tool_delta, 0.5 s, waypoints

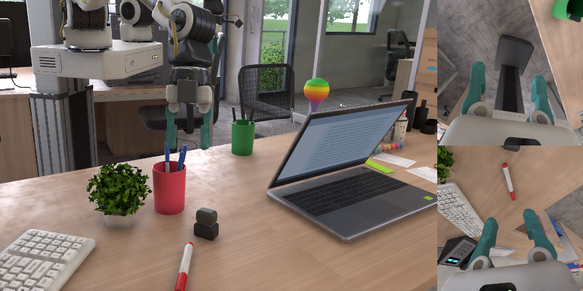R -44 206 628, 0 96 -28, 100 -1 -3, 40. L -16 124 1365, 0 100 0, -21 0 -98, 72. Camera 1171, 1 32 95, 100 -3 0

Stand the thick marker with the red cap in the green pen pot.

R525498583 L499500587500500500500
